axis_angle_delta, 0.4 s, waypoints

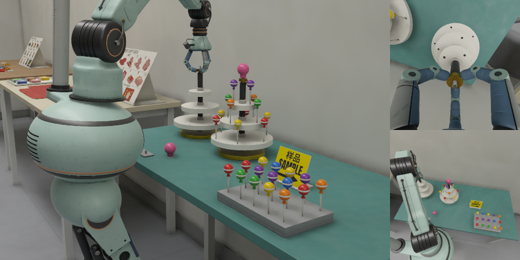R 529 296 264, 0 -1 -100, 15 99 -1, 23, tips 0 -19 131, 18 9 131, -17 10 132. Base. Camera -503 -1315 499, 51 82 -24, 85 -53 0

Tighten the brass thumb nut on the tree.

position: 0.1 -0.1 0.0; rotation: 0.01 -0.01 -1.00 54.1; gripper: 0.9; thumb: 0.0 0.7 -0.4; index: -1.1 -0.5 -0.7; middle: 1.0 -0.7 -0.7
base: 0.0 0.0 0.0
